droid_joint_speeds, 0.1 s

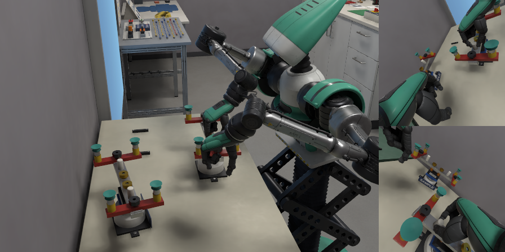R joints 130 12 -98 114 77 -83 105, 414 93 160, 5 4 -100, 100 0 5, 3, tips 20 34 123, 16 59 125, 7 45 63, -10 43 56, -22 42 50. L joints 92 81 -59 106 109 -77 -23, 476 311 196, 0 0 -100, -65 76 0, 29, tips 16 -16 124, 15 -77 125, 6 -44 74, -10 -40 66, -21 -39 59. Torso joints 200. Base. Camera 787 1196 786, -23 -87 -44, -96 27 -3

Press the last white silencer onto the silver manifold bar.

[0.18, 0.07, 0.19, -0.07, 0.15, -0.08, -0.13, 1.00, 0.000, 0.000, 0.000, 0.000, 0.000, 0.000, 0.000, 0.000, 0.000, 0.000, 0.000, 0.000, 0.000, 0.000, 0.000, 0.00, 0.00, 0.00, 0.00, 0.00, 0.00, 0.00, 0.69, 0.000, 0.000, 0.000, 0.000, 0.000, 0.000, 0.000, 0.000, 0.000, 0.000, 0.000, 0.000, 0.000, 0.000, 0.000, -0.001, 0.000, 0.000, 0.00]
